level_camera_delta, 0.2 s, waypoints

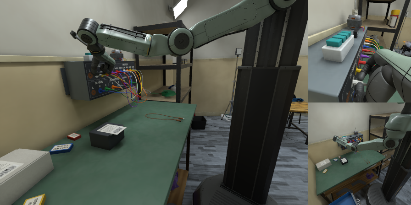R -296 58 755, -44 85 30, 47 -7 88, 0, tips 21 42 129, 24 68 132, 8 54 76, -13 52 67. Base. Camera 1173, -1 28 96, 100 3 0

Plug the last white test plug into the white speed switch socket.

R523484490500500500504t500495500i499505500m500500501r500500501 B500500500
